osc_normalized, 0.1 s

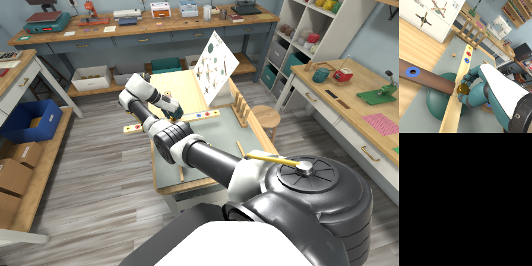R 567 -275 107, 0 0 -100, -51 -86 0, 24, tips 16 27 124, 24 66 125, 6 66 125, -10 43 56, -22 41 51. Base. Head -37 52. Camera 55 -49 668, 49 -37 -79, -60 -80 0

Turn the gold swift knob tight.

[0.000, 0.000, 0.000, 0.000, 0.000, 0.000, 0.82, -0.007, -0.061, 0.021, 0.001, 0.033, 0.014, 0.001, 0.029, 0.014, 0.000, 0.000, 0.000, 0.000, 0.000, 0.000, 0.000, 0.000, 0.000, 0.000, 0.000]
